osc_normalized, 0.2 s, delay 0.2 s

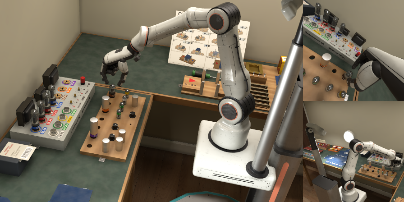R 627 -214 103, 2 0 -100, 100 1 2, 24, tips 21 35 176, 22 98 178, 9 62 105, -14 57 94, -30 55 85. Base. Camera 232 1339 1152, 10 -81 -58, -98 -19 9

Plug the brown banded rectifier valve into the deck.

[0.000, -0.005, -0.028, 0.000, 0.000, 0.000, 0.65, 0.000, 0.000, 0.000, 0.000, 0.000, 0.000, 0.000, 0.000, 0.000, 0.000, 0.000, 0.000, 0.000, 0.000, 0.000, 0.000, 0.000, 0.000]
